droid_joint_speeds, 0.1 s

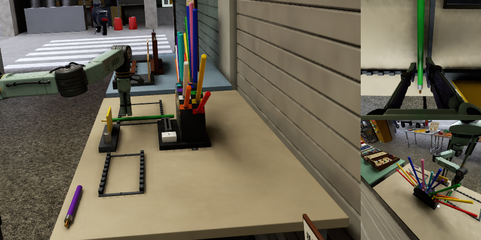R joints 28 94 -84 98 -85 95 70, 716 184 856, 0 0 -100, -1 -100 0, 22. Torso joints 619. Base. Camera 807 -1559 1351, 7 95 -30, 99 -9 -4

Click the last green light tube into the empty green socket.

[-0.02, -0.07, -0.08, 0.02, -0.07, -0.07, 0.02, 0.82, -0.001, 0.000, 0.000, 0.00]
